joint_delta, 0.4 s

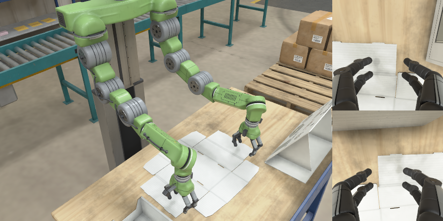R joints 2 29 39 21 141 117 -43, 618 -215 861, -9 0 -100, -100 -4 9, 69, tips 18 -43 146, 18 43 145, -18 43 145, -18 -43 145. L joints 3 28 26 44 133 129 -47, 604 221 861, -9 0 -100, 100 3 -9, 70, tips 18 43 146, 18 -43 145, -18 -43 145, -18 43 145. Torso joints 738. Base. Camera 1193 -727 1839, -64 52 -57, 66 75 -5

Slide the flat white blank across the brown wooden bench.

R494493475513516471521501t500500500i500500500m500500500r500500500 L497495475508523464531501t500500500 B500500500
